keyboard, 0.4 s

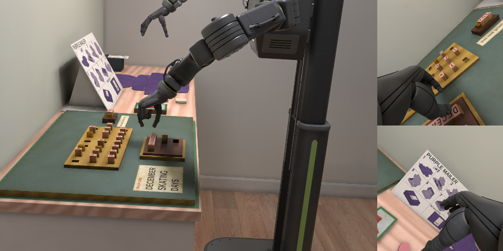R -126 243 2006, 0 100 0, -100 0 0, 81, tips 13 -10 103, 18 89 104, 3 90 105, -11 90 102, -24 88 86. L -101 458 1450, -1 100 0, 100 1 1, 15, tips 13 -20 104, 13 -59 105, 5 -36 61, -9 -34 53, -18 -33 48. Base. Camera 1343, 2 30 95, 100 -6 0

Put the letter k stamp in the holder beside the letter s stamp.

L> a56 f5 ring 0 0 1 little 0 0 1
